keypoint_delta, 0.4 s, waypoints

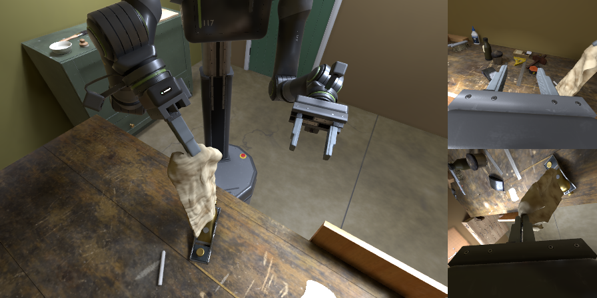R -51 298 271, 48 80 -37, -44 58 68, 2. L 181 328 303, -36 17 -92, -93 0 36, 56. Camera 618, 2 74 67, 100 -2 0

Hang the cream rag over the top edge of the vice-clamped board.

R626500422503514539497507524 L501500500
